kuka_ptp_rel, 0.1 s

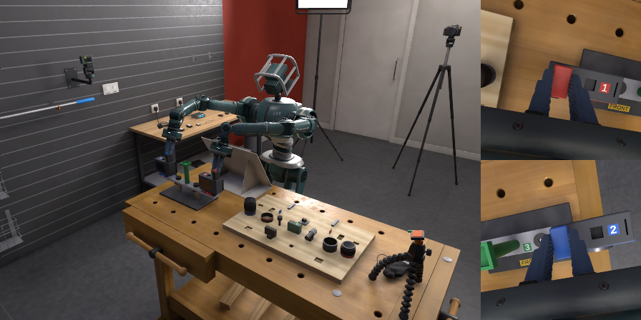R joints 108 33 -109 59 -80 68 22, 674 -272 240, 39 3 -92, 6 -100 -1, 20. L joints 102 13 -98 60 -96 77 51, 653 79 234, 40 2 -92, 5 -100 0, 20. Torso joints 474. Base. Camera 1749 1197 969, -69 -60 -40, -66 76 -1

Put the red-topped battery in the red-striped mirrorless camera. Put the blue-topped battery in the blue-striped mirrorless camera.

R: PTP_REL {A1 -0.10, A2 -0.25, A3 -0.11, A4 -0.24, A5 -0.14, A6 0.04, A7 0.10}
R: GRIP(0.0)
L: PTP_REL {A1 -0.04, A2 -0.10, A3 0.00, A4 -0.20, A5 0.02, A6 -0.01, A7 -0.10}
L: GRIP(0.0)
